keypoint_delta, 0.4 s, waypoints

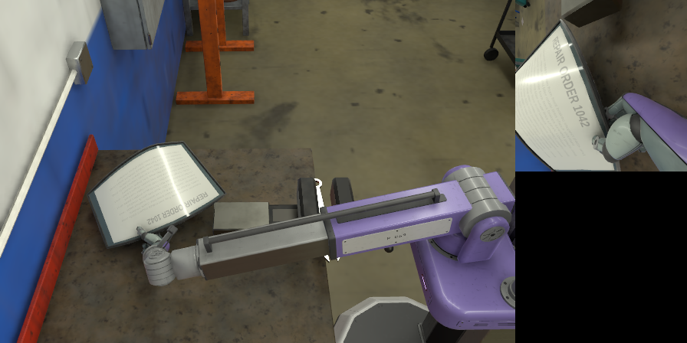R -330 1087 792, -70 5 71, 37 88 30, 2, tips 13 37 122, 27 54 121, 6 53 123, -8 28 64, -17 31 56. Camera 1165, 0 73 68, 100 1 0

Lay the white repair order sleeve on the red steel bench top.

R495497495504524504512538500t500494500i500504501m500505500r500500500l500500501
